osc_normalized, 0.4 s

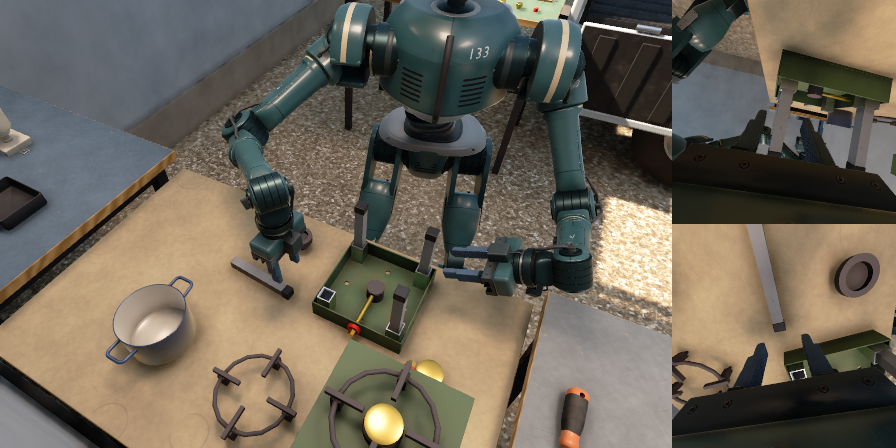R 514 -247 98, 0 4 -100, -95 31 1, 48. L 438 85 117, -22 -86 -46, 97 -25 0, 48. Base. Camera 990 -11 803, -65 -17 -74, -24 97 -2

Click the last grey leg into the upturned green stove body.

[-0.080, -0.330, -0.046, -0.396, 0.109, -0.033, 0.12, 0.000, 0.000, 0.000, 0.000, 0.000, 0.000, 0.12, 0.000, 0.000, 0.000]
